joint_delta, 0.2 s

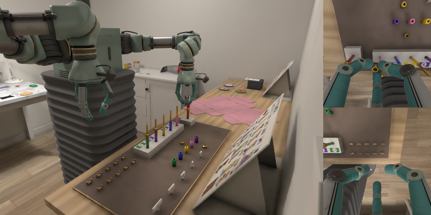R joints 112 62 -100 125 -113 112 -35, 387 -296 1058, 1 0 -100, -50 -87 -1, 35, tips 0 -26 146, 22 13 146, -23 13 146. L joints 92 40 -94 113 -123 104 -19, 455 169 967, 1 0 -100, 50 -87 1, 12, tips 0 11 146, 14 -8 146, -13 -7 145. Torso joints 387. Base. Camera 846 -640 1274, -51 78 -35, 84 54 0

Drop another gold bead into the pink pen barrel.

R499500498501497499501499t500500500i500500500m500500500 L498499515567496520559488t500489494i484510491m514508491 T501 B500500500
